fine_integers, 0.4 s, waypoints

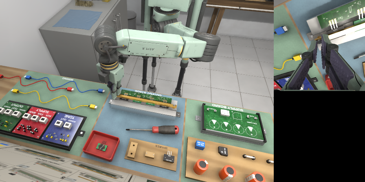R 701 -78 78, 0 0 -100, 24 97 0, 7. Camera 1102 182 622, -61 -24 -75, -36 93 -1
70118,-7774,7820,-3743,-31176,10,747

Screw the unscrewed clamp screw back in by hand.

69997,-8014,7819,-9895,-29796,-17,47
